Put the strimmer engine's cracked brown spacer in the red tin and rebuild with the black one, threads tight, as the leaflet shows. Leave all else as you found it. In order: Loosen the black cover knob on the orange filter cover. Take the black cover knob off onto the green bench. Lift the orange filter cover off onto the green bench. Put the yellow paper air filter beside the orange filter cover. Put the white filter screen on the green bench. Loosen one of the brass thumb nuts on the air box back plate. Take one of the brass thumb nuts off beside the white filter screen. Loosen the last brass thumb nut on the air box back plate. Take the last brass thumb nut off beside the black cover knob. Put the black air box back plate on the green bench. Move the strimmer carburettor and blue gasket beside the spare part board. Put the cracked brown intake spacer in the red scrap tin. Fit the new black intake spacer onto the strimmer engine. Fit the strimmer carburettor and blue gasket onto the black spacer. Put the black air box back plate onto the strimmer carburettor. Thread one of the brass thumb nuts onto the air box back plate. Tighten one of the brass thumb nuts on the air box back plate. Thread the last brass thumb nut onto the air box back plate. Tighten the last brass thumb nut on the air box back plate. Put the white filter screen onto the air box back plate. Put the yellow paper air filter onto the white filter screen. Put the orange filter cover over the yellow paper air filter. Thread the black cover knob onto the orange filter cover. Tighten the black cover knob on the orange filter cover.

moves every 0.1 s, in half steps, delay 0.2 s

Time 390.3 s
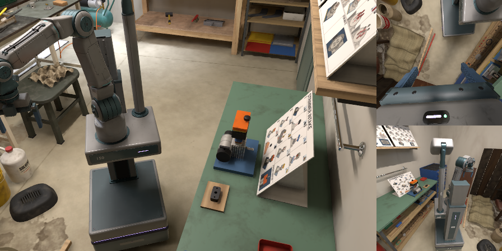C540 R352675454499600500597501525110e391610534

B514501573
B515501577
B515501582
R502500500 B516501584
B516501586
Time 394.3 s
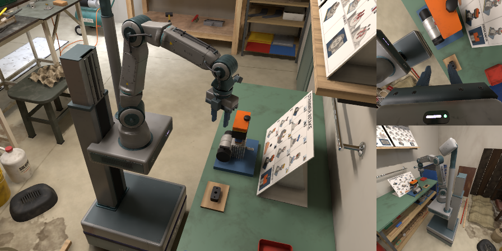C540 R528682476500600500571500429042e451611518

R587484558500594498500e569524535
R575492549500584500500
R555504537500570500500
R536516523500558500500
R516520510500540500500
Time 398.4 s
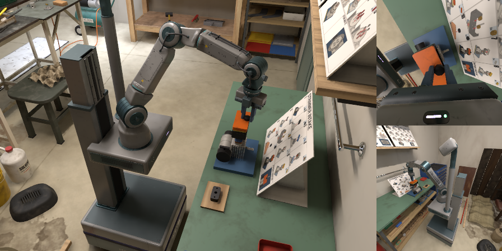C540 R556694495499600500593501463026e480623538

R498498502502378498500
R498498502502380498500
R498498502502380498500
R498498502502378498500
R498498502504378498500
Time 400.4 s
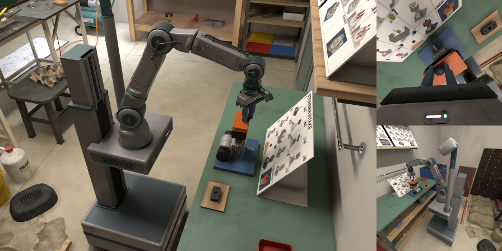C540 R556694494501600500428500431026e472618517

hold
hold
R496498500500502500510
R496498500500502500509
R498498500
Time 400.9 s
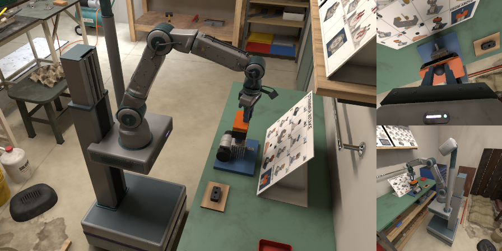C540 R556694494500600500446500416026e472618517

R502500500500500502500
R500500500500518502500
R500500500500550500500
R500500500500582500500
R500500500500604500500
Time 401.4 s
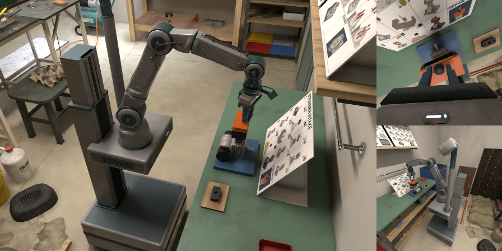C540 R556694494500600500438500422035e472618517

R500500500500616500500e506502520
R500500500500618500500
R500500502500618502500
R500500500500618502500
R500500500500618500500
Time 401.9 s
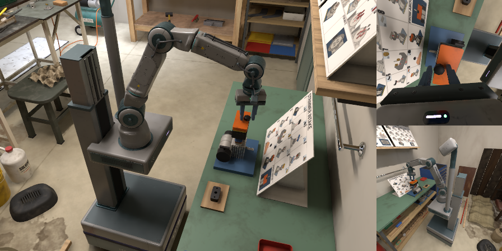C540 R556694494500600500400500509035e473618520

R500500500500620500500
R498500500500620502500e508504520
R500500500500618502500
R500500500500618500500
R500500498500620500500
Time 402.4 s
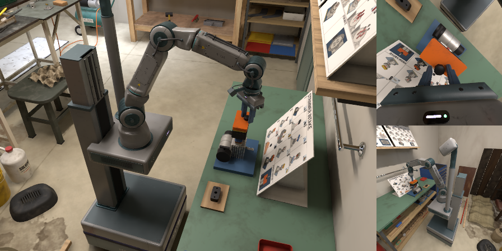C540 R556694494500600500472500596035e475619525

R500500500500620502500e510506522
R500500502500618502500
R500500500500618500500
R498500498500618500500e510508526
R500500500500618500500
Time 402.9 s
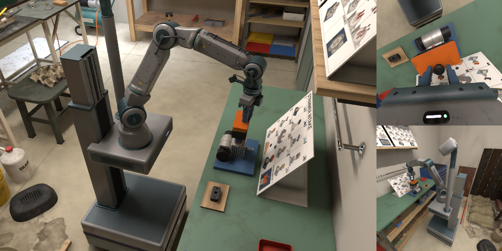C540 R556694494500600500564500576035e476620530

R500502502500618502500
R500500500500620502500
R500500498500620500500e515516532
R500500500500618500500
R500500500500618502500
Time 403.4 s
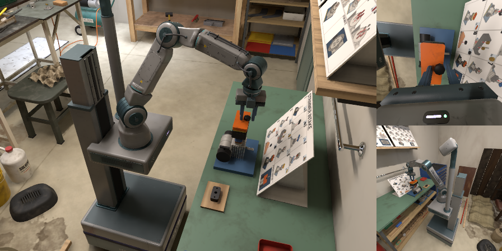C540 R556694494500600500598500478035e479622536

R500500500500618502500
R500502500500618500500e521524538
R498502500500618500500
R500500500500618502500
R500500500500612502500
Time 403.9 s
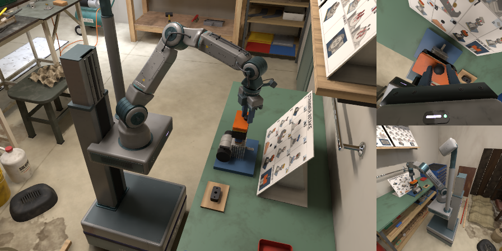C540 R556694494500600500526500403035e484628545

R500500500500598502500
R500500500500568500500
R500500498500532500500
hold
hold
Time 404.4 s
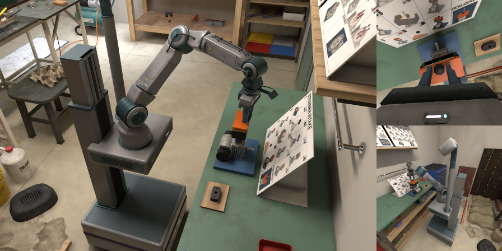C540 R556694494500600500446500416035e490634553

hold
R500500500500500500487
hold
hold
hold
R498500498498480500500
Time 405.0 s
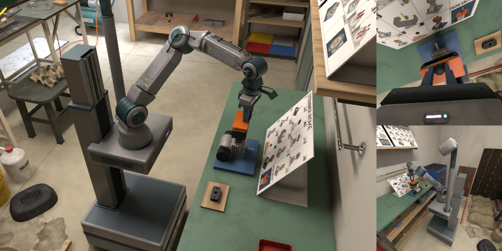C540 R556694494500600501445501416027e490635553

R498500498498448500494
R498500500500418500500e484480480
R498500500500396500500
R498500500500384500500
R498500500500380498500
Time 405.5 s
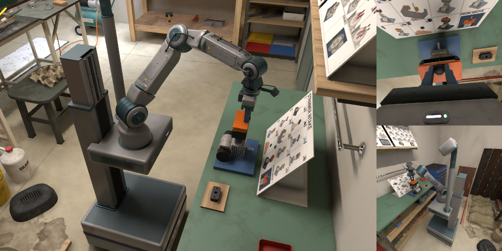C540 R556694494500600500485500401026e487631549

R498500500500380498500
R498500500500380498500e481478468
R498500500500380498500
R498498500500380498500
R498498500500380498500
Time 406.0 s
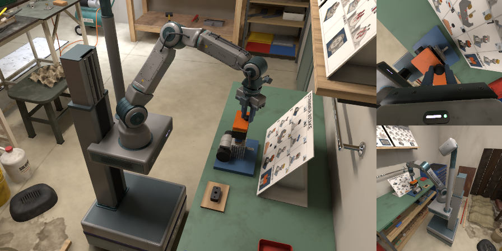C540 R556694494500600500574500432026e482625541

R498498500500380498500
R498498500500380498500
R498498500500380498500e486490478
R498498500502380498500
R498498502502380498500
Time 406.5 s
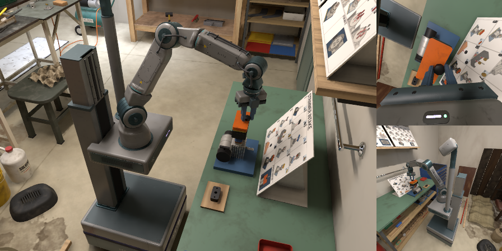C540 R556694494499600500594501534026e478621533

R498498502502380498500
R498498502502382498500
R498498502502382498500
R498498500502380500500
R498498500502380500500e496496486
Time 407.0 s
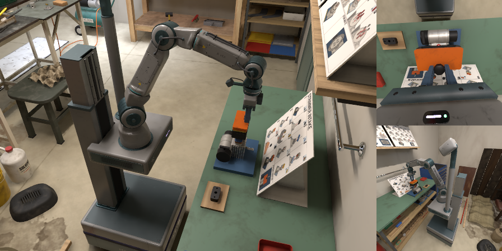C540 R556694494500600499513501599026e475619527

R498498502502380500500
R498498500502380500500
R498498500502380500500
R498498500500382500500
R498498500500382500500
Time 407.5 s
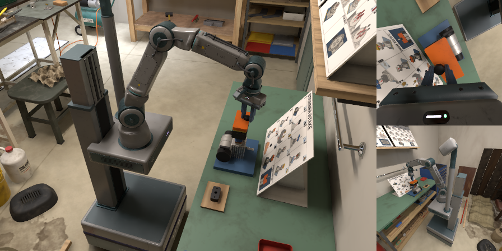C540 R556694494500600500418501557026e474618523

R498498500500380500500
R498498500500380500500
R498498500500390500500
R498498500500404500500e500500496
R498498500500430500500
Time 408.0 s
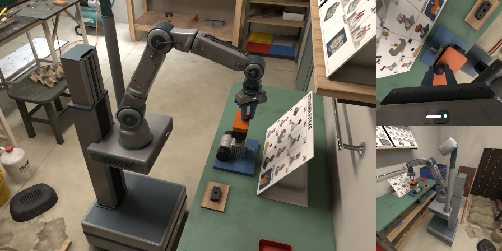C540 R556694494500600500411500453026e472618518

R498498500500466500500
hold
hold
R498498500500502500510
R498498500500502500509
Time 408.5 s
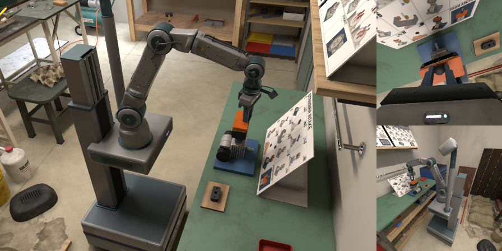C540 R556694494500600500446500416026e472617517

hold
hold
R502502502500506500500
R500500502500534500500
R500500500500566500500
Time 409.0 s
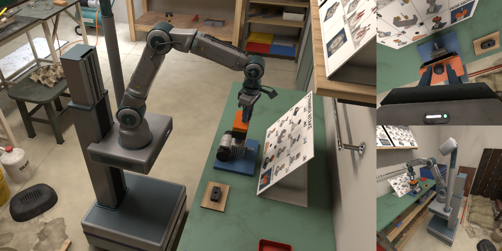C540 R556694494500600500445500416035e472617517

R500500500500594502500
R500500500500610502500
R500500500500618500500
R500500500500620500500
R500500500500618500500
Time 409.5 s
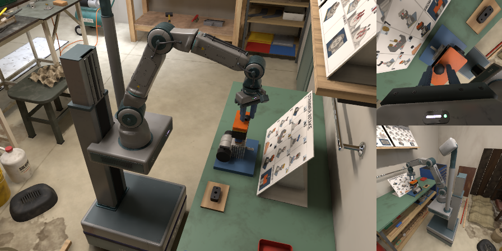C540 R556694494500600500406500466035e473618519

R500500498500618502500e508504520
R500498498500620502500
R500500500500620502500
R500500500500618500500
R498500500500618500500
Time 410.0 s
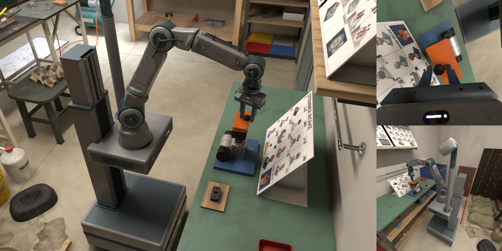C540 R556694494500600500426500568035e474618523

R500500500500618502500e508506522
R500500500500618502500
R500500502500618502500
R498500500500620500500
R500500498500620500500e510508526
